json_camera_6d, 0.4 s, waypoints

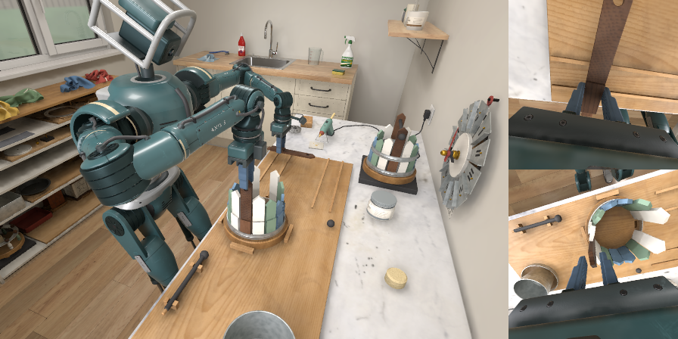R -19 28 734, -1 85 53, 38 -49 79, 24. L 113 -89 1236, 0 88 48, -43 44 -79, 30. Base. Camera 1501, 2 -85 -53
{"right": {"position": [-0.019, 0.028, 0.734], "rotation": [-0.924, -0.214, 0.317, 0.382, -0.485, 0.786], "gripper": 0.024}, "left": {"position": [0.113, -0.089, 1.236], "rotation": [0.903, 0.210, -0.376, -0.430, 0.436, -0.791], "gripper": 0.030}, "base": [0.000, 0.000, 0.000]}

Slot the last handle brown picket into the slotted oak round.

{"right": {"position": [-0.002, -0.039, 0.712], "rotation": [-0.576, -0.517, 0.633, 0.817, -0.365, 0.446], "gripper": 0.024}, "left": {"position": [0.124, -0.087, 1.132], "rotation": [0.554, 0.124, -0.823, -0.832, 0.107, -0.544], "gripper": 0.021}, "base": [0.000, 0.000, 0.000]}
